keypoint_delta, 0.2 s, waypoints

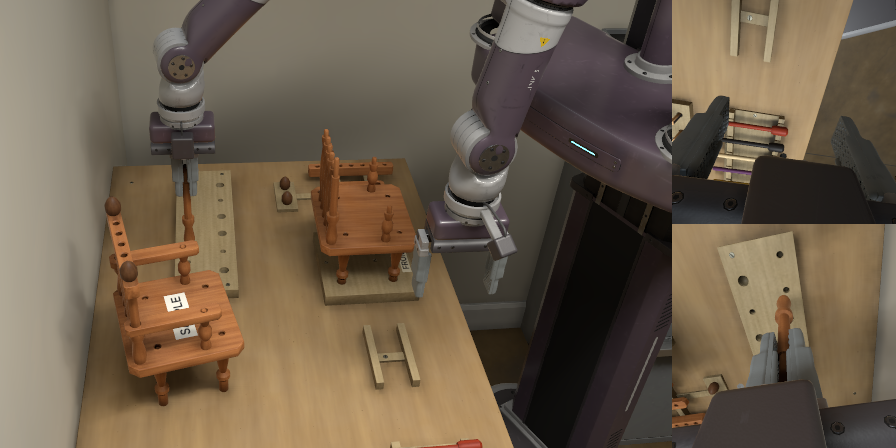R -194 749 1053, 0 100 0, -99 0 -14, 10. L 203 722 818, 0 100 0, 99 0 13, 90. Base. Camera 925, 4 61 79, 100 -6 0

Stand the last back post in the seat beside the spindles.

R533465515491501499511501502 L500500500501500500501500500 B500500500
